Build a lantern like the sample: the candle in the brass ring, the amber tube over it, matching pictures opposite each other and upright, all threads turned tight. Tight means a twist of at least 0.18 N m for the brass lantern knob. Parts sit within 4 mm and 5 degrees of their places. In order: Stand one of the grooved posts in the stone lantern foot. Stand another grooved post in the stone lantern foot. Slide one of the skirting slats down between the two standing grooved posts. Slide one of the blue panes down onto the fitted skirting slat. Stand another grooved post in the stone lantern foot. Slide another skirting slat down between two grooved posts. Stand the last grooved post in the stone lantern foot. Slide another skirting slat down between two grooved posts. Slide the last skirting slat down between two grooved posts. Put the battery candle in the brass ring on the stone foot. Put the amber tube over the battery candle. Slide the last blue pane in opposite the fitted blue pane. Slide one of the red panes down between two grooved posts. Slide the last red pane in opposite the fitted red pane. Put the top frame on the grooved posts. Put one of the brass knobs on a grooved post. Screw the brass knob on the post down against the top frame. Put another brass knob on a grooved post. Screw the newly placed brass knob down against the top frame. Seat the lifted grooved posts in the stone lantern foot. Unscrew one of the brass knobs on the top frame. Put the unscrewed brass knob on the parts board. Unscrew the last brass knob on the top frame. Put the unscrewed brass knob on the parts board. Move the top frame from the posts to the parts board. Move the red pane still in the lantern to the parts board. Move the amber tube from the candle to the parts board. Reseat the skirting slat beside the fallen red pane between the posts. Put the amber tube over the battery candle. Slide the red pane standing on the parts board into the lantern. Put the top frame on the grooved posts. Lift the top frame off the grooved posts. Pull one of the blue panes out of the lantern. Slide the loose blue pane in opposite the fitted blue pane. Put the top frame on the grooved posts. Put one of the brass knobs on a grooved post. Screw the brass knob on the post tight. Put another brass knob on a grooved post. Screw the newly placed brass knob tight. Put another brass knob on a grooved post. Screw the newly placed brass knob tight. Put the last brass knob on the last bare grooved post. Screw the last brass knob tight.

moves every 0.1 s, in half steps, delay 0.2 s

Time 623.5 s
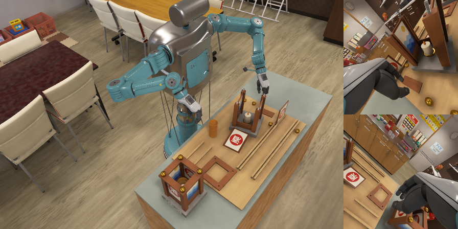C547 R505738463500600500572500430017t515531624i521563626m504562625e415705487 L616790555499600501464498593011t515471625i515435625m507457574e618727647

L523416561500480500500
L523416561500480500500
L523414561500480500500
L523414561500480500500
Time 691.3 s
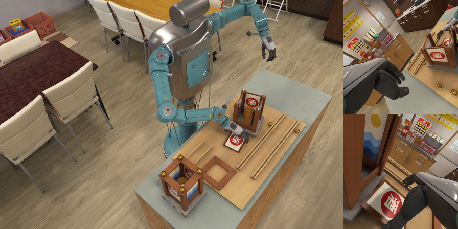C547 R566810486513598518580500440096t516479618i521615618m504616620e470743480 L624743581500600499448501585020t515471624i521436625m504435626e609706675

L524482542500472500500
L513490520
hold
hold
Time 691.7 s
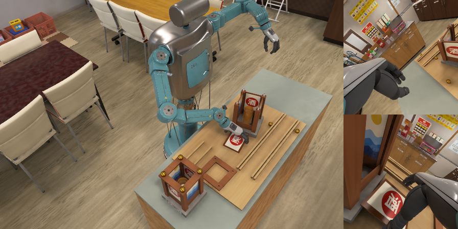C547 R566810486513598517580500440096t515479618i521615618m504616620e470743480 L630739593500600499429500570020t515471624i521436625m504435626e604705682

hold
R503514503
R504528506501500503500
R504534506
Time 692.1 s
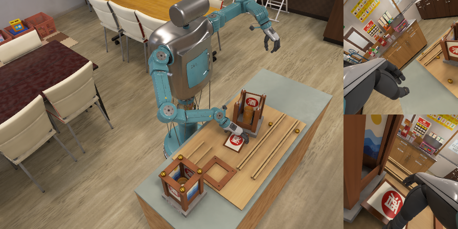C547 R566810486513598517580500440096t515479618i521615618m504616620e470743480 L631738593500600500428500569020t515471624i521436625m504435626e604705682

R505530504
R504528506
R502526505
R503516503
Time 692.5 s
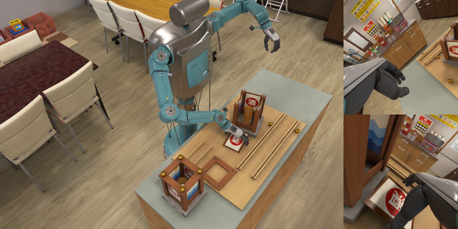C547 R567816487512598518580501440096t515479618i521615618m504616620e473746482 L631738593500600500428500569020t515471624i521436625m504435626e604705682

hold
hold
Rt500502501i500498502m500496502
Rt500504503i500495503m500494503
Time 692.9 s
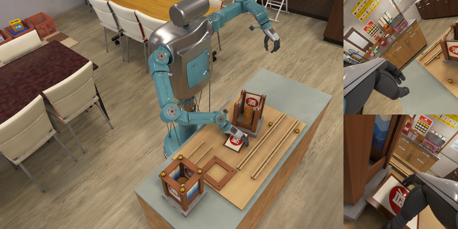C547 R568820488512598518580501440096t515479618i521615618m504616620e474748484 L631738593500600500428500569020t515471624i521436625m504435626e604705682

Ri500494503
Ri500493504m500495503
Rt500506503m500495503
Rt500506503i500495503m500495502
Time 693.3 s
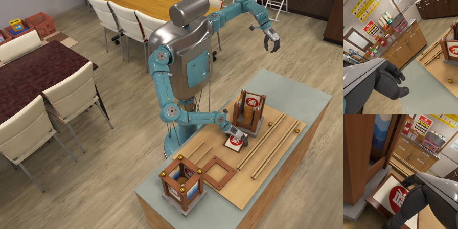C547 R568820488512598518580501440096t515482620i521610621m504610623e474748484 L631738593500600500428500569020t515471624i521436625m504435626e604705682

Rt500504502i500498501m500494501
Rt501502501m500494501
Rm500495500 L500500500
Rt500508503i500495502m500499501
Rt500514505i500492503m500497501
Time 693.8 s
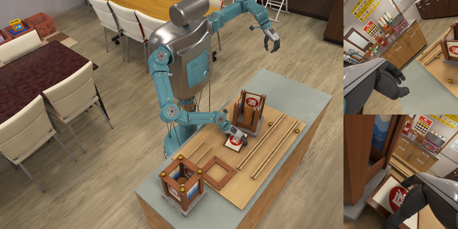C547 R568820487512598518580501440096t515483621i521609623m504605625e473748483 L631738593500600500428500569020t515471624i521436625m504435626e604705682

Rt500520505i500488504m500495501
Rt501521506i500487504
hold
hold
R500498500
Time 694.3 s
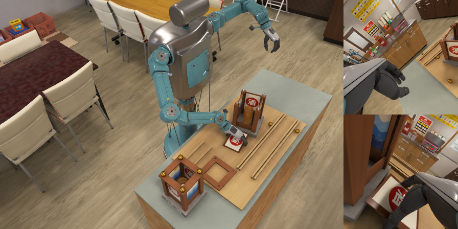C547 R567819487512598518580501440096t515484621i521608624m504605626e473748483 L631738593500600500428500569020t515471624i521436625m504435626e604705682

R500490500
R502480501
R501474503t500517504m500494500
R500464500
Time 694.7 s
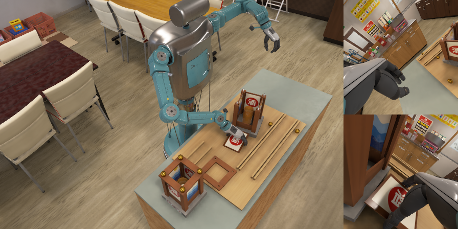C547 R567818487512598518580501440096t515487623i521607624m504604626e473748483 L631738593500600500428500569020t515471624i521436625m504435626e604705682

R499458502t500514502i500490502m500494500e495478485
R500452500t500509501i500493501m500495500e496474483
R500456500t500507501m500495500
R500472500t500491498i500505498
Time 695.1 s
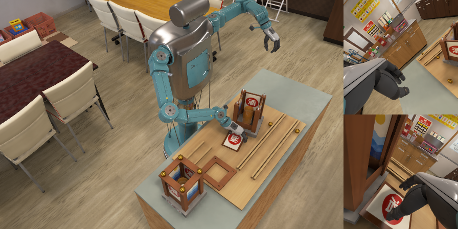C547 R567810488512598518580501440075t515505627i521593628m504597626e472744481 L631738593500600500428500569020t515471624i521436625m504435626e604705682

Rt500489497i500505497m500496499
Ri500504498m500496500
R500500500t500497498i500499499m500495500
Rt500502499i500495500m500495500
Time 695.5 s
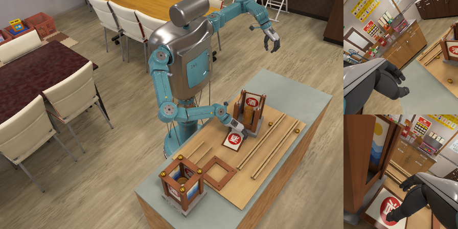C547 R567805488512598518580501440078t515501625i521595626m504592625e472741479 L631738593500600500428500569020t515471624i521436625m504435626e604705682

Rt500505500m500495500
Rt500506500i500495500m500495500
Rt500506500i500495500m500495500
Rt500506500i500495500m500495500
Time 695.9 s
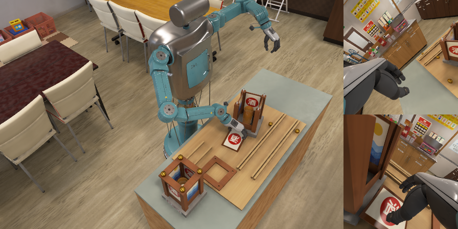C547 R567805488512598518580501440072t515502624i521591625m504586625e472741479 L631738593500600500428500569020t515471624i521436625m504435626e604705682

Rt500505500i500495500m500495500
Rt500506500i500495500m500495500
Rt500505500i500495500m500495500
Rt500505500i500495500m500495500
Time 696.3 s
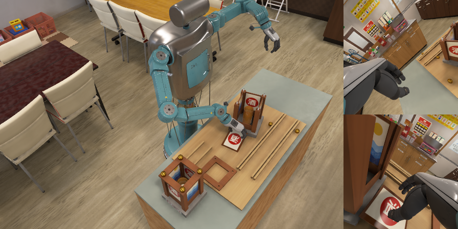C547 R567805488512598518580501440060t515508624i521585625m505581625e472741479 L631738593500600500428500569020t515471624i521436625m504435626e604705682

Rt500505500i500495500m500495500
Rt500504500i500495500m500495500
Rt500504500i500495500m500495500
Rt500504500i500495500m500495500
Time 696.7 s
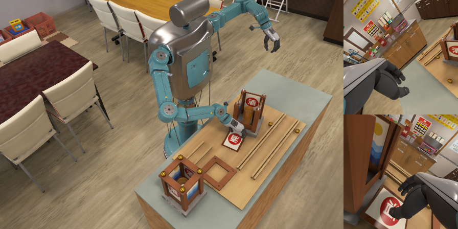C547 R567805488512598518580501440047t515515624i521578625m505574625e472741479 L631738593500600500428500569020t515471624i521436625m504435626e604705682

Rt500504500i500495500m500495500
Rt500504500i500495500m499495500
Rt500504500i500495500m499495500
Rt500504500i500495500m500495500
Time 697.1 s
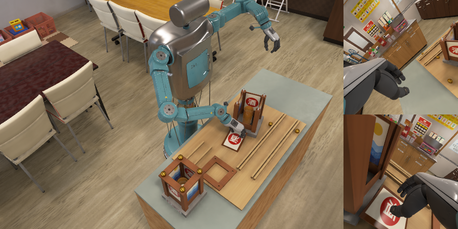C547 R567805488512598518580501440036t515519624i521572625m505568625e472741479 L631738593500600500428500569020t515471624i521436625m504435626e604705682

Rt500504500i500495500m500495500
Rt500504500i500495500m500495500
Rt500504500i500495500m500495500
Rt500504500i500495500m500495500
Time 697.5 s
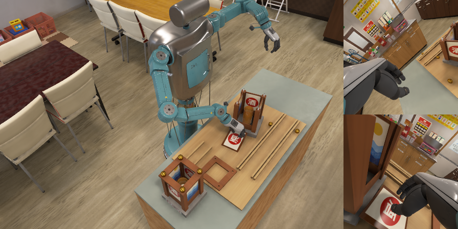C547 R567805488512598518580501440026t515523624i521566625m504562625e472741479 L631738593500600500428500569020t515471624i521436625m504435626e604705682

Rt500505500i500495500m500494500
Rt500505500i500495500m500494500
Rt500505500i500495500m500494500
Rt500505500i500494500
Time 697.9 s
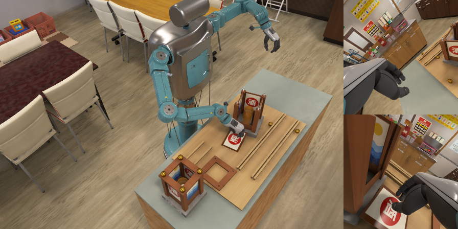C547 R567805488512598518580501440015t515528624i521560626m504555626e472741479 L631738593500600500428500569020t515471624i521436625m504435626e604705682

Rt500505500i500494500
Rt500505500i500494500
hold
Rt499496502i501507502m500504501
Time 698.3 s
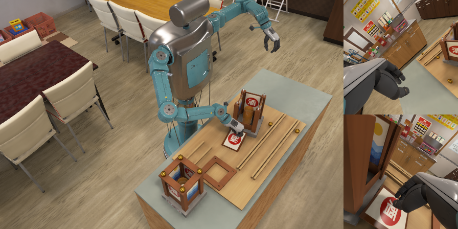C547 R567805488512598518580501440003t516534624i521554626m504551626e472741479 L631738593500600500428500569020t515471624i521436625m504435626e604705682

Rt499480503i501525503m500515503
Rt499465502i501540502m500535504
Rt501463498i499539498m500544500
Rt501471497i499531495m500540497
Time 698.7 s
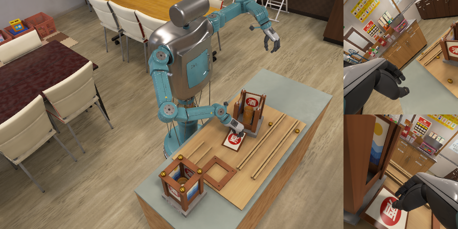C547 R567805488512598518580501440023t515525627i522567629m504560628e472741479 L631738593500600500428500569020t515471624i521436625m504435626e604705682

Rt501482496
Ri500511497m500511497
Rt500496499
R499500502499500497500t499505501i500497501m500498499
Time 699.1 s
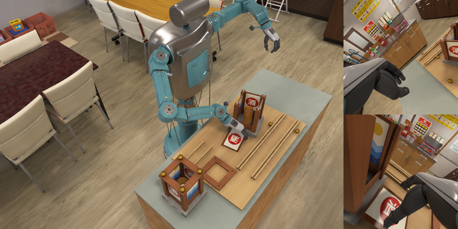C547 R567805488512598518580501440096t516490624i521603625m504604626e472741479 L631738593500600500428500569020t515471624i521436625m504435626e604705682

R492502510493502491500t499511501i500490501m500492500
R484502519488504482500t500515501i500488501m500488500
R482502523485504479500t500512500i500489500m500488500
R482502523485506479500t500511500i500490500m500488500
